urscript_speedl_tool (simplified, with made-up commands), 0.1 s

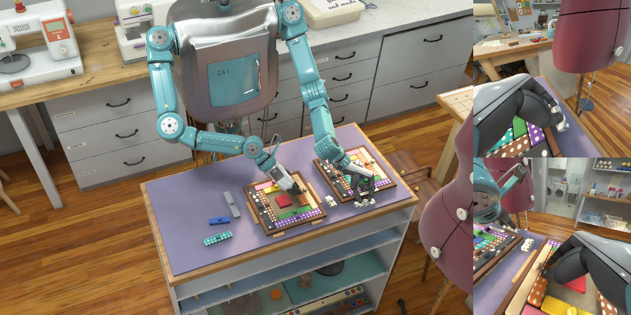R 169 1244 1057, 53 82 19, 33 0 -94, 3, tips 16 33 124, 16 59 126, 6 44 64. L 394 1255 1020, 13 81 -57, -98 0 -22, 7, tips 15 -30 125, 15 -62 126, 6 -43 74. Base. Camera 1293, -2 71 70, 100 3 0

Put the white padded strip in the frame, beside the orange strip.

right: speedl(in_tool([-0.014, -0.003, 0.016, 0.00, 0.00, 0.00]), a=5)
right: rq_move(255)
right: set_thumb([0.000, 0.000, 0.000])
right: set_index([0.000, 0.000, 0.000])
right: set_middle([0.000, 0.000, 0.000])
left: speedl(in_tool([0.000, 0.000, 0.000, 0.00, 0.00, 0.00]), a=5)
left: rq_move(249)
left: set_thumb([0.001, -0.012, 0.000])
left: set_index([0.000, 0.000, 0.000])
left: set_middle([0.000, 0.000, 0.000])
set_base([0.000, 0.000, 0.00])
